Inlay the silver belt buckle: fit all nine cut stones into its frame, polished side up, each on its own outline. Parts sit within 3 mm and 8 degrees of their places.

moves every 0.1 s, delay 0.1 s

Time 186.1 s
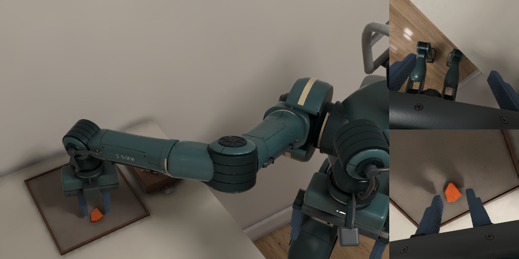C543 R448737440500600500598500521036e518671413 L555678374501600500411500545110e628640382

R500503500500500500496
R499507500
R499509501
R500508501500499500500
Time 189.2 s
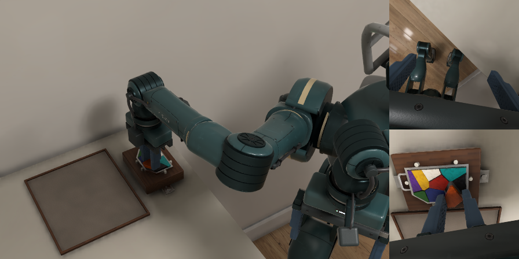C543 R477730470501600500565499424025e523668411 L555678374501600500411500545110e628640383

hold
R500502499
R500504499500501501500
R500504499
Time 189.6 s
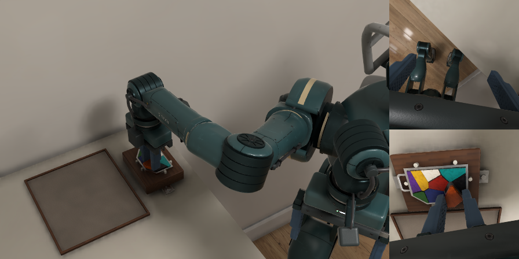C543 R477731470500600500564499423025e523669411 L555678374501600500411501545110e628640383

R500502500500501500500
R501502502
R503502503
hold
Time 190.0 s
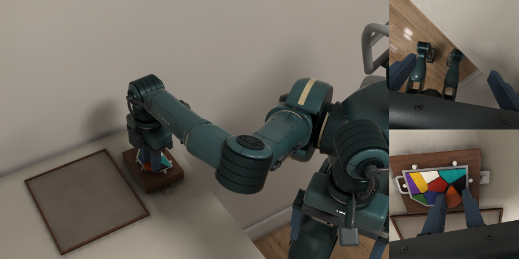C543 R477732470500600499564499423025e523669411 L555678374501600500411501545110e628640383

R501500501
R500501501
R500502501
R500502500
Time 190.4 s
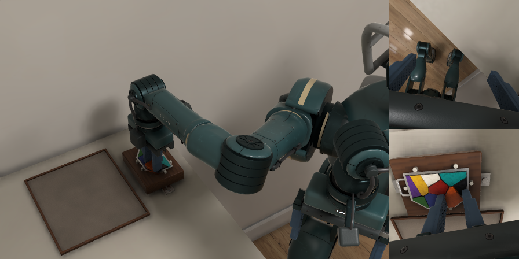C543 R477733470500600499564499423025e523669411 L555678374501600500411500545110e628640383

hold
hold
R499500499500500500510
R499500499500500500504
R500500500
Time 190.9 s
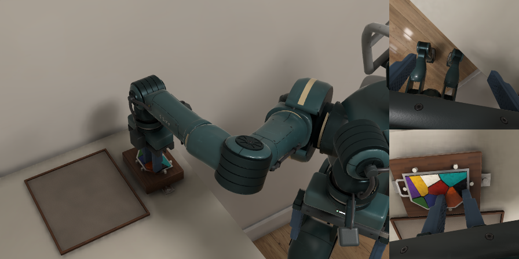C543 R477733470500600499564499423031e523669411 L555678374501600500411500545110e628640383

hold
hold
hold
R500495500
R500489501500500500540
